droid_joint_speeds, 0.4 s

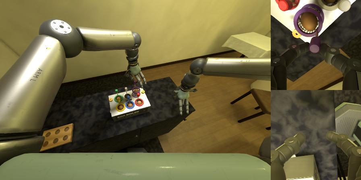R joints 108 51 -126 111 -66 2 -45, 481 -304 1038, 0 -2 -100, -98 -20 0, 34, tips 0 -27 145, 23 101 130, 0 25 147, -23 101 131. L joints 107 1 -122 65 -65 34 32, 610 2 1117, -7 -7 -99, 57 81 -10, 11, tips 0 13 143, 23 -77 145, 0 -15 145, -23 -78 145. Torso joints 890. Base. Head 0 52. Camera 132 -2 1614, 62 0 -79, 0 -100 0

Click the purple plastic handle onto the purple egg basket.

[0.00, 0.01, 0.00, 0.00, 0.00, 0.00, 0.00, 0.73, 0.000, 0.000, 0.000, 0.000, 0.000, 0.000, 0.000, 0.000, 0.000, 0.000, 0.000, 0.000, 0.13, -0.18, -0.18, -0.12, 0.04, 0.28, -0.63, 1.00, 0.000, 0.000, 0.000, 0.000, 0.000, 0.000, 0.000, 0.000, 0.000, 0.000, 0.000, 0.000, 0.000, 0.000, 0.000, 0.000, 0.00, 0.00]
